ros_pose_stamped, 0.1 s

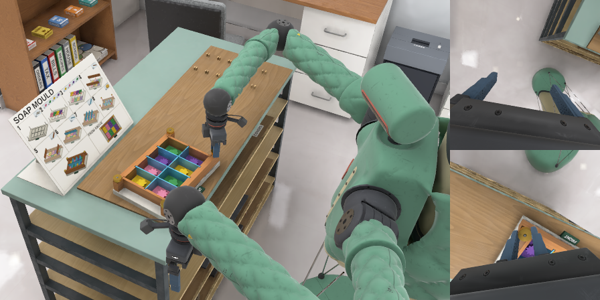R 592 -67 83, 0 0 -100, -51 86 -1, 25. L 467 510 263, 0 0 -100, 0 -100 0, 110. Base. Camera 202 1159 1289, 20 -70 -68, -95 -32 5
right_pose: {position: {x: 0.5917, y: -0.0672, z: 0.0831}, orientation: {x: -0.266, y: 0.964, z: -0.003, w: 0.001}}
right_gripper: {position: 0.0254}
left_pose: {position: {x: 0.4668, y: 0.5097, z: 0.2629}, orientation: {x: 1.000, y: 0.000, z: -0.001, w: 0.001}}
left_gripper: {position: 0.1100}
base: {forward: 0.0000, left: 0.0000, turn_left: 0.000}

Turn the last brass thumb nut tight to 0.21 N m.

right_pose: {position: {x: 0.5912, y: -0.0679, z: 0.0828}, orientation: {x: -0.266, y: 0.964, z: -0.004, w: 0.002}}
right_gripper: {position: 0.0354}
left_pose: {position: {x: 0.4667, y: 0.5096, z: 0.2629}, orientation: {x: 1.000, y: 0.000, z: -0.001, w: 0.000}}
base: {forward: 0.0000, left: 0.0001, turn_left: 0.000}
